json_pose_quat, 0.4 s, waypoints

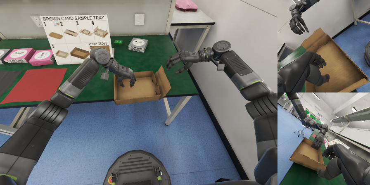R 560 -250 136, 6 52 -85, 11 85 52, 47, tips 15 18 124, 21 78 125, 4 82 126, -13 81 122, -27 83 109. L 540 13 56, -1 1 -100, -4 100 1, 30, tips 15 -24 124, 21 -69 125, 4 -70 125, -12 -70 121, -28 -72 109. Base. Head -6 46. Camera 150 -10 530, 57 -7 -82, -10 -99 1
{"right": {"position": [0.560, -0.250, 0.136], "rotation": [0.015, 0.060, 0.961, 0.271], "gripper": 0.047, "thumb": [0.015, 0.018, 0.124], "index": [0.021, 0.078, 0.125], "middle": [0.004, 0.082, 0.126], "ring": [-0.013, 0.081, 0.122], "little": [-0.027, 0.083, 0.109]}, "left": {"position": [0.540, 0.013, 0.056], "rotation": [0.004, 0.023, -1.000, -0.007], "gripper": 0.030, "thumb": [0.015, -0.024, 0.124], "index": [0.021, -0.069, 0.125], "middle": [0.004, -0.070, 0.125], "ring": [-0.012, -0.070, 0.121], "little": [-0.028, -0.072, 0.109]}, "base": [0.000, 0.000, 0.000], "head": [-0.101, 0.800]}

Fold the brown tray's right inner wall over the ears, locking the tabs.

{"right": {"position": [0.554, -0.266, 0.089], "rotation": [-0.006, -0.013, 0.956, 0.292], "gripper": 0.049, "thumb": [0.015, 0.015, 0.124], "index": [0.021, 0.079, 0.125], "middle": [0.004, 0.079, 0.126], "ring": [-0.013, 0.079, 0.122], "little": [-0.027, 0.081, 0.109]}, "left": {"position": [0.540, 0.011, 0.031], "rotation": [0.002, 0.023, -1.000, 0.007], "middle": [0.004, -0.069, 0.125], "little": [-0.027, -0.072, 0.109]}, "head": [-0.104, 0.800]}
